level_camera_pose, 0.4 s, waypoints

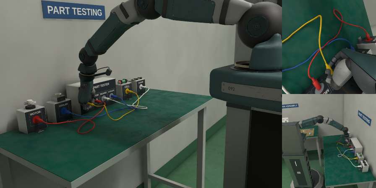R -233 311 1089, 9 74 66, -44 63 -64, 0, tips 17 36 106, 18 57 108, 6 45 63. Base. Camera 1148, -1 24 97, 100 3 0
R442578522509574566456563436000t500500500i500500500m500500500 B500500500

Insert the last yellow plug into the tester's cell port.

R441578523509575566456563435000t502513492i503487492
